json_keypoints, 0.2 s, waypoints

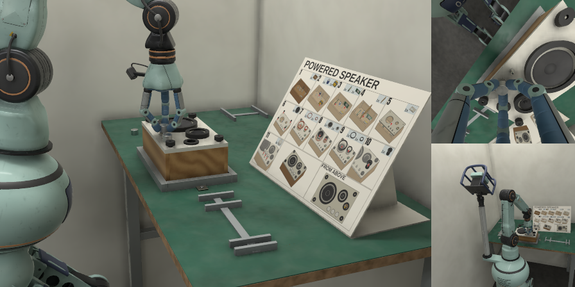R 266 -91 126, 0 1 -100, 98 18 0, 15, tips 0 -16 146, 12 7 146, -14 8 146. Base. Camera -30 -1246 481, 33 89 -32, 94 -34 0
{"arm": {"points": [266.0, -92.1, 245.5, 249.1, -94.3, 125.5, 283.2, -88.1, 125.6], "thumb": [0.0, -16.5, 145.9], "index": [11.8, 6.6, 146.0], "middle": [-13.8, 8.0, 145.5]}, "base": [0.0, 0.0, 0.000]}

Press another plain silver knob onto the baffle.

{"arm": {"points": [265.9, -91.5, 239.5, 256.1, -93.0, 119.5, 276.2, -89.4, 119.5], "thumb": [0.0, 1.5, 136.0], "index": [-6.5, -8.0, 133.0], "middle": [6.5, -3.3, 132.7]}, "base": [0.2, 0.0, 0.000]}
